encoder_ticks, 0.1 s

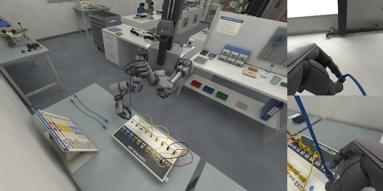R joints 49 -16 83 20 -97 27, 652 -19 179, -17 63 -76, 99 11 -13, 16, tips 15 25 124, 22 68 126, 5 44 74, -11 40 66, -27 38 59. L joints 65 -15 87 50 -29 -22, 703 17 610, 70 -71 11, -4 -19 -98, 1, tips 14 -33 124, 21 -56 125, 5 -44 67, -12 -42 59, -27 -39 54. Torso joints 338. Base. Camera 1150 279 936, -68 -27 -68, -42 90 6
2609,1871,2998,2272,948,2357,16,15,25,124,22,68,126,5,44,74,-11,40,66,-27,38,59,2793,1874,3035,2617,1718,1799,1,14,-33,124,21,-56,125,5,-44,67,-12,-42,59,-27,-39,54,338,0,0,2048

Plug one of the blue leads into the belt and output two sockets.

2610,1871,2997,2272,948,2357,16,15,25,124,22,68,126,5,44,75,-11,40,66,-27,38,59,2793,1873,3035,2617,1718,1799,0,17,-39,122,21,-51,124,5,-44,66,-12,-42,58,-28,-39,54,338,0,0,2048
